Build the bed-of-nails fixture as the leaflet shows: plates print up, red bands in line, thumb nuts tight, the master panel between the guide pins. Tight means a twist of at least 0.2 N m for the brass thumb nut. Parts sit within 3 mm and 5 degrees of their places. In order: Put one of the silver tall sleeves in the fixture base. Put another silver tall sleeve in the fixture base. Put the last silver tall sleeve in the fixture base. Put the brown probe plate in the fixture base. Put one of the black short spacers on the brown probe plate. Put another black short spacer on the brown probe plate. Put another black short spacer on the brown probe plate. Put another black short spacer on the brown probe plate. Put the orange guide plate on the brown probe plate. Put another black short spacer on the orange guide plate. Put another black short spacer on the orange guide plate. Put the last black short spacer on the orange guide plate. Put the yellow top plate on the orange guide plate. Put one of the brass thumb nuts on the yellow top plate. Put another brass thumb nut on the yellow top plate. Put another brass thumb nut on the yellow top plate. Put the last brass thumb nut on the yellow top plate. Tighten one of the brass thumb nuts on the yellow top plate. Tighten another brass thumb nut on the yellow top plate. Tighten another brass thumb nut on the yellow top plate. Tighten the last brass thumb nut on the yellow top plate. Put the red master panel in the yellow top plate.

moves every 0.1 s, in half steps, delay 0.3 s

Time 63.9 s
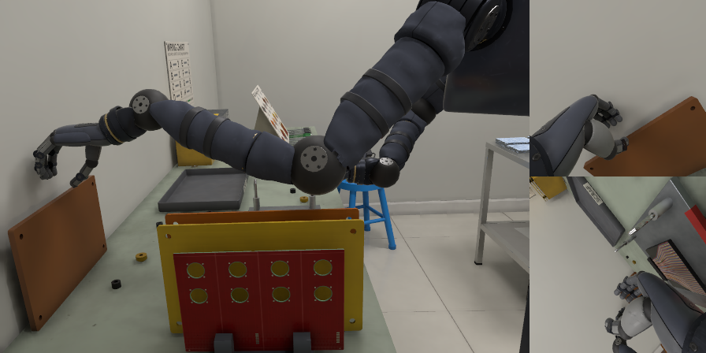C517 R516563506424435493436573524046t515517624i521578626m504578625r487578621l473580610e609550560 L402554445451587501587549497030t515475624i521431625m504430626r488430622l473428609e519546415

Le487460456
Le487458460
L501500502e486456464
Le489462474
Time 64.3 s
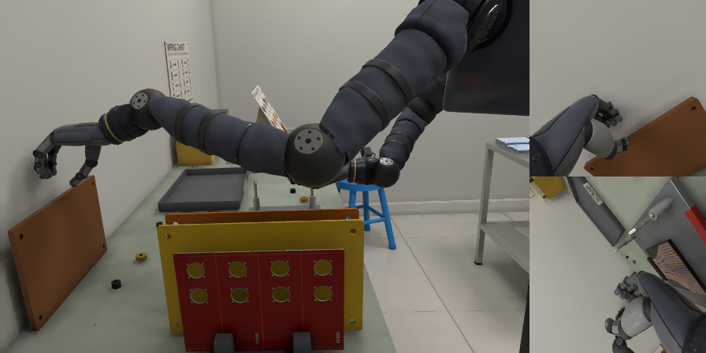C517 R516563506424435493436573524046t515517624i521578626m504578625r487578621l473580610e609550560 L402553445451587501587549497030t515475624i521431625m504430626r488430622l473428609e517540406

L502500499
hold
hold
hold
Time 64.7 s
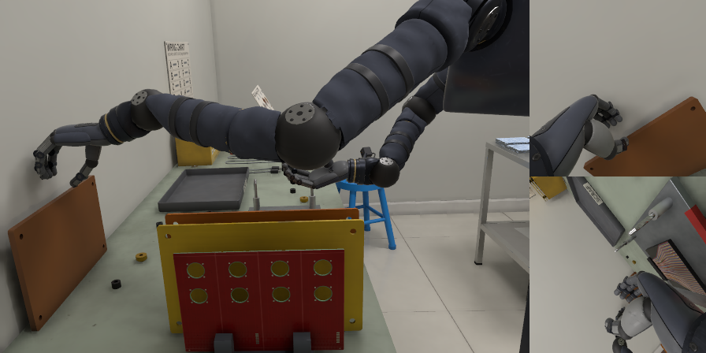C517 R516563506424435493436573524046t515517624i521578626m504578625r487578621l473580610e609550560 L402553445451587501587549497030t515475624i521431625m504430626r488430622l473428609e514531399

L496516500
L493534499
L491540500
L491536500
L496528500
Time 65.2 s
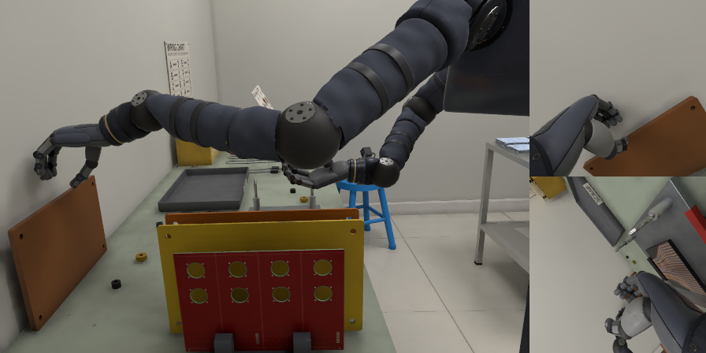C517 R516563506424435493436573524046t515517624i521578626m504578625r487578621l473580610e609550560 L402555445451587501587549497030t515475624i521431625m504430626r488430622l473428609e514531399

L500520500
L501516502
L500516500t500497501i500504500m500504500r500504500l500504500
L500514500t500496499i500503499m500502499
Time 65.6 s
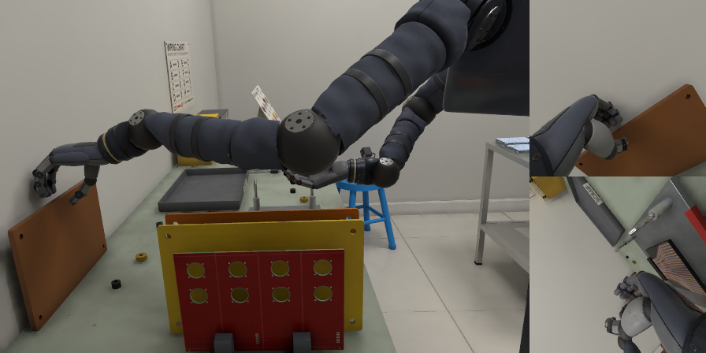C517 R516563506424435493436573524046t515517624i521578626m504578625r487578621l473580610e609550560 L400563445451587501587549497030t515475624i521431625m504430626r488430622l473428609e515534402

L502512499t501483496i500509498m500505498
L508506499499500498500t503471489i500515495m500509497
L513500501500500496500i500514496r500505500l500505500
L515496500500502496500t501488495i500509497m500505499r500506500l500506500
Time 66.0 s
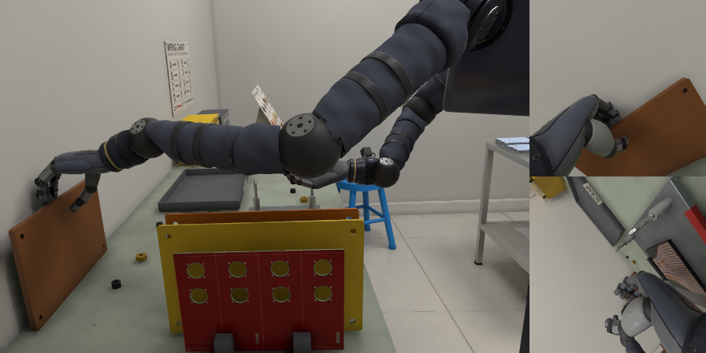C517 R516563506424435493436573524046t515517624i521578626m504578625r487578621l473580610e609550560 L400566445451587501587549497025t515473624i521433625m504433625r488432622l473431609e515535403

L515496500499502494500t500497500i500505499m500502500r500506500
L511498500500502489500t499505502i500500501m500499501r500503500l500499500
L508502499497504484500t499505502i500499501m500498501r500501500l500499500
L506506499496508482500t499505502i500498501l500500501
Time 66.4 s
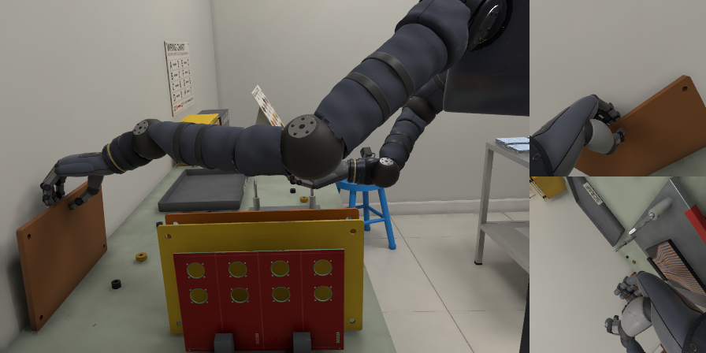C517 R516563506424435493436573524046t515517624i521578626m504578625r487578621l473580610e609550560 L403567444453588501588547497006t516460621i521439624m504438624r488437622l472435609e516535401

L504508498497508479500t500502501i500500501m500501500r500502499l500500501
L503508497497508479500t500507502i500496501m500498501r500495499l500497500
L502508499496508482500t500507501
L500514500495510485500t500507501i500497500
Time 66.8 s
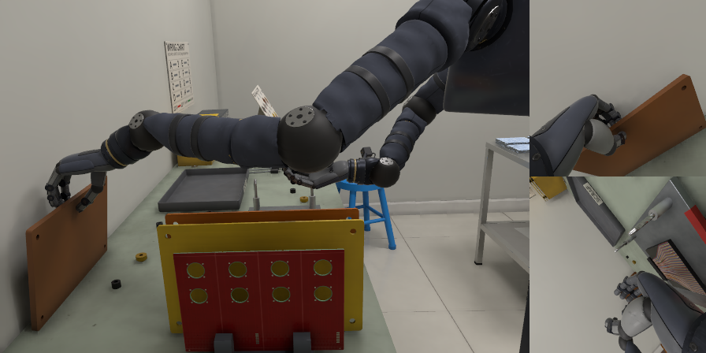C517 R516563506424435493436573524046t515517624i521578626m504578625r487578621l473580610e609550560 L405568444463593501593537493013t515466623i521439625m504437625r488439622l473435609e514532400

L497516499497510488500
L499510498499506492500m500499500
L500502500t499498499
L500500500t499496499
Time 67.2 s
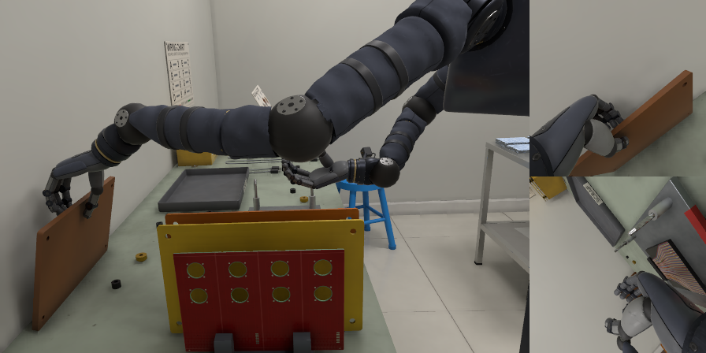C517 R516563506424435493436573524046t515517624i521578626m504578625r487578621l473580610e609550560 L406571444476597500596523486025t515475625i521435626m504435626r488435621l473432609e511528401

Li500505500m500505500r500503500l500504500
Li500506500r500504500l500505500
Li500506500m500506500l500505500
Li500506500m500506500r500504500l500505500
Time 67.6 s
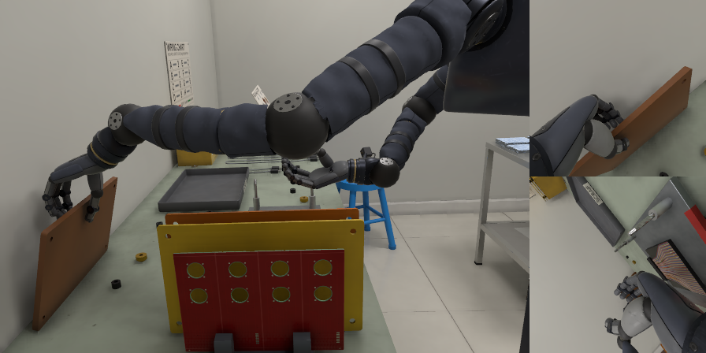C517 R516563506424435493436573524046t515517624i521578626m504578625r487578621l473580610e609550560 L406572444480598500597520483026t515476625i521435626m504435626r488434621l473432609e511528402

Lt500498500i500506500m500506500r500504500l500505500
Li500506500m500506500r500504500l500505500
Li500506500m500506500r500504500l500505500
Lt501486497i500505498m500502499r500509500l500507500
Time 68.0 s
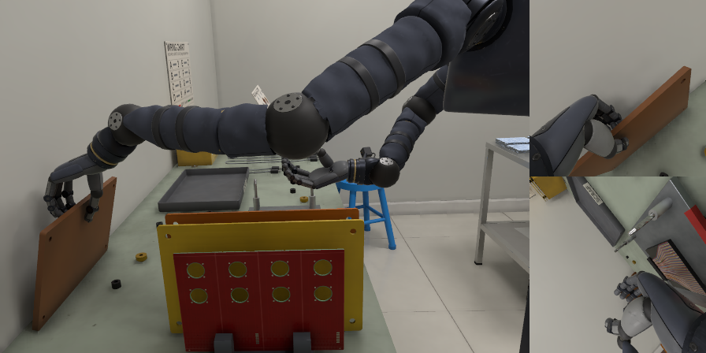C517 R516563506424435493436573524046t515517624i521578626m504578625r487578621l473580610e609550560 L406572444480598500597520483018t515475625i521443626m504442626r488439621l473439609e511528402

Lt503470490i499512493m500505496
Lt505458480i498518489m501508494
Lt505460479i498523487m501509495
Lt504461480i497526486m501511494r500503500l500502500
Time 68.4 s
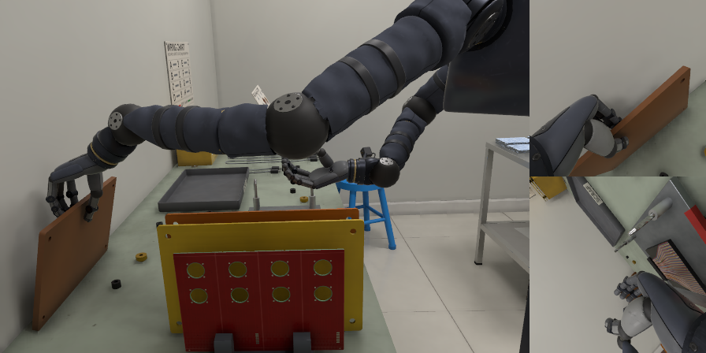C517 R516563506424435493436573524046t515517624i521578626m504578625r487578621l473580610e609550560 L406572444480598500597520483008t515471624i521449625m504448625r487447622l472446610e511528402

Li497527486r501506497l500502500
Lm500512494r501507497
Lt504461479m500511494
hold
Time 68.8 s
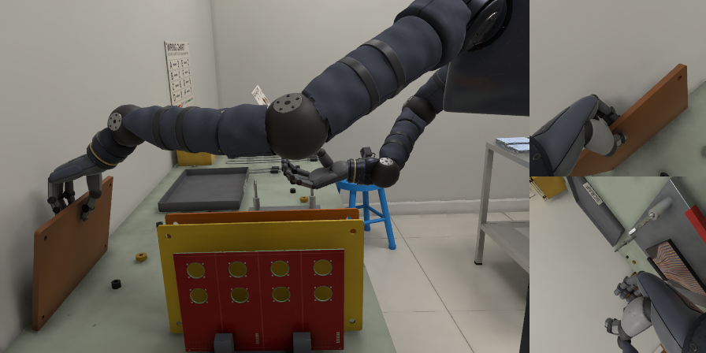C517 R516563506424435493436573524046t515517624i521578626m504578625r487578621l473580610e609550560 L406572444480598500597520483004t516467623i521447625m505449624r487450622l473449609e511528402

hold
hold
hold
hold
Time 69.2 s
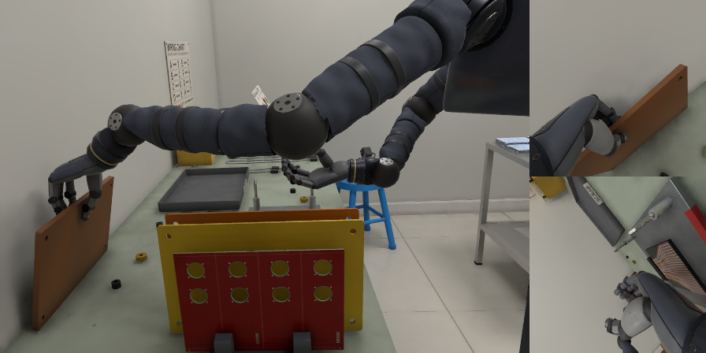C517 R516563506424435493436573524046t515517624i521578626m504578625r487578621l473580610e609550560 L406572444480598500596520483004t516467624i521448625m504450624r487452621l473450609e511528402

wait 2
L501496502
L503492501
L504484500
L507474501
L509464500500500500500
L511456500501502497500
L509456500500502489500t503462480i497528484r501505498
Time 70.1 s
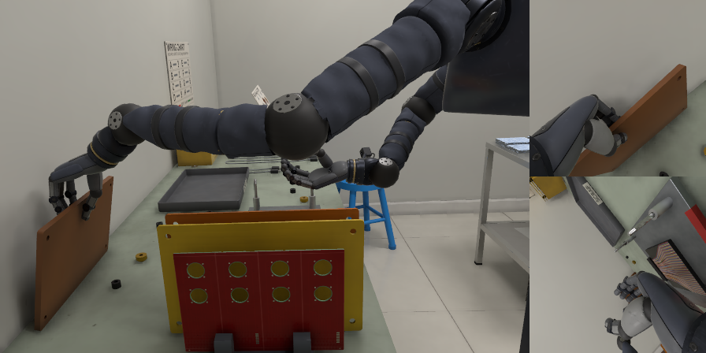C517 R515563506424436493436573524046t515517624i521578626m504578625r487578621l473580610e609550560 L406572444480598500597519483004t516467624i521448625m504450624r487452621l473450609e511528402

L507454501498504481500
L507462506498508475500
L511468504498512477500
L518476505499518483500
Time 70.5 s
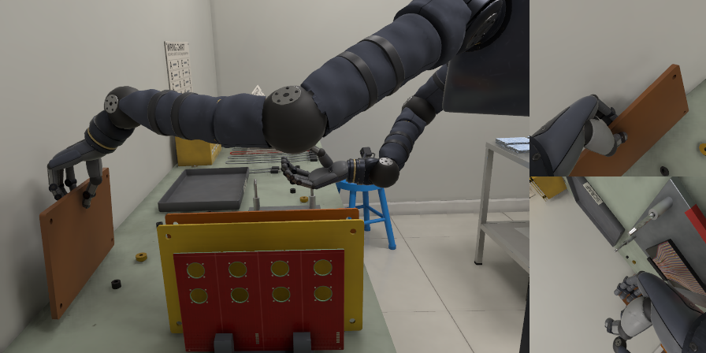C517 R515563506424435493436573524046t515517624i521578626m504578625r487578621l473580610e609550560 L408565444486599500597513482003t517467623i521447626m504450624r487453621l473450609e510525401

L524480505500524489500
L528484505499530494500
L531488506501536497500t501462480
L534490507502538499500e508494474
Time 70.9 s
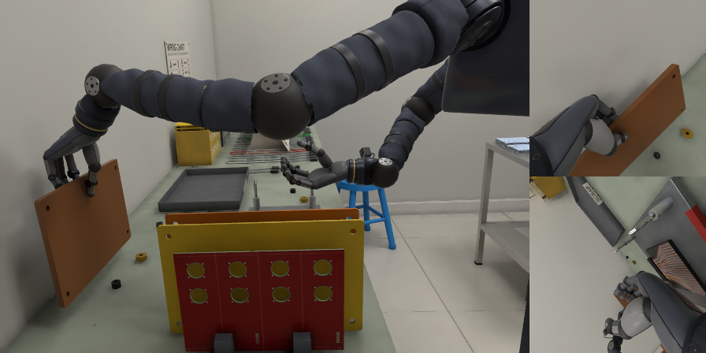C517 R515563506424435493436573524046t515517624i521578626m504578625r487578621l473580610e609550560 L411561445502600499596498471003t517467623i521447626m504450624r487453621l473450609e506521405

L534488507500536500500e509494476
L534488507500536500500e506496484
L532488508502536499500e504496489
L529490507500536500500e503496492
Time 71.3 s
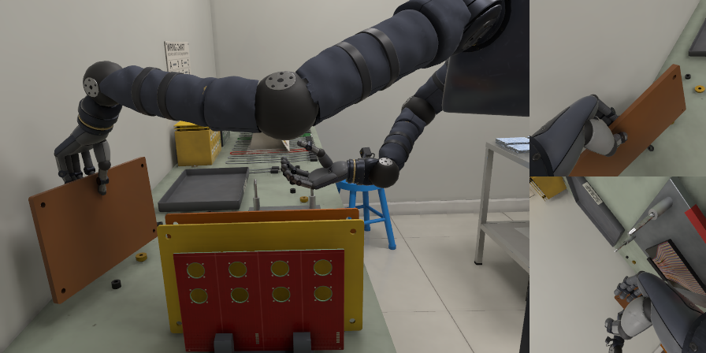C517 R515563506424435493436573524046t515517624i521578626m504578625r487578621l473580610e609550560 L417561446503600498584497446003t517467623i521447626m504450624r487453621l473450609e507520401

L527490507500536500500
L528490509501538497500
L528490509501538497500t501462481i497529483r502505497
L526490508500536500500
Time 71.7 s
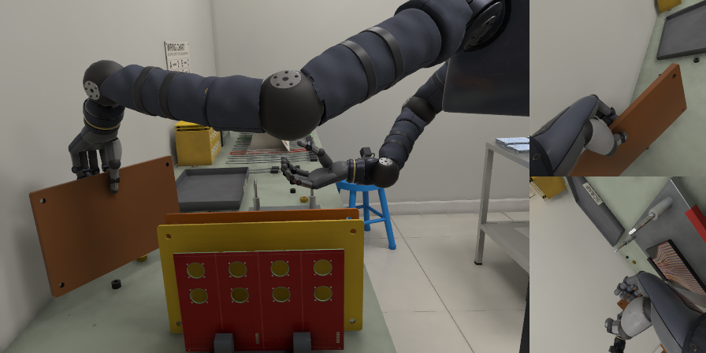C517 R515563506424435493436573524046t515517624i521578626m504578625r487578621l473580610e609550560 L423560447502600498566497425003t517467623i521447626m504450624r487453621l473450609e509519398

L526490508500536500500
L524490509500536500500
L524490509500536500500
L524490509499536498500
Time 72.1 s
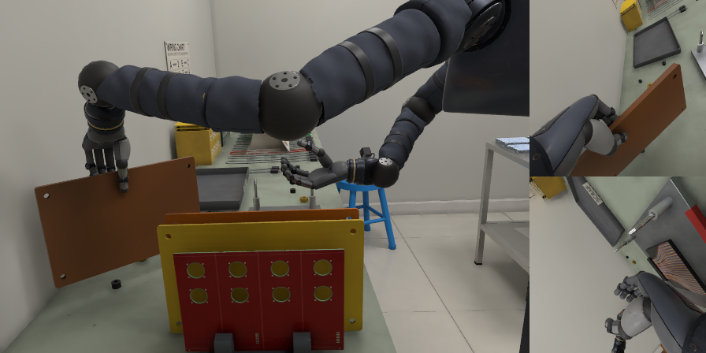C517 R515563506424435493436573524046t515517624i521578626m504578625r487578621l473580610e609550560 L428560449502600497542497409003t516467624i521447626m504450624r488453621l473450609e508520399

L522490510499538498500
L522490510500538500500
L525490511500536500500
L527492512500536500500
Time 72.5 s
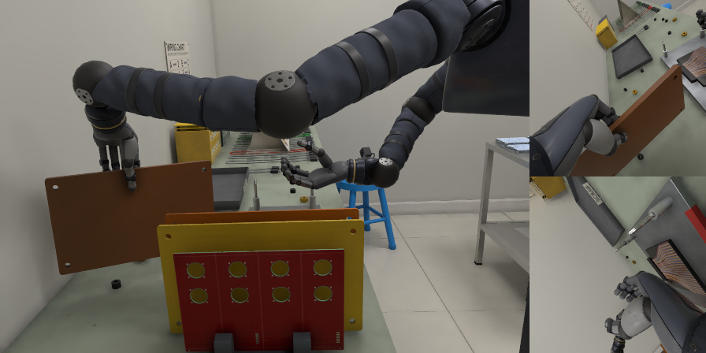C517 R515563506424435493436573524046t515517624i521578626m504578625r487578621l473580610e609550560 L433560451501600497515497401003t516467624i521447626m504450624r488453621l473450609e507520402

L528492514500536500500t500462480r500504498
L532492517500536500500
L532492518500536500500
L536494521499536498500
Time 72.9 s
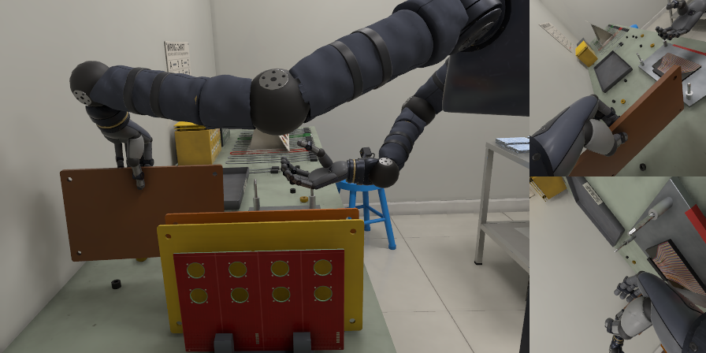C517 R515563506424435493436573524046t515517624i521578626m504578625r487578621l473580610e609550560 L438560453500600497487497401003t516467624i521447626m504450624r488454621l473450609e505519406

L538494522497536499500r502505497
L538494522500538500500
L538494522500536500500
L534500522500532500500
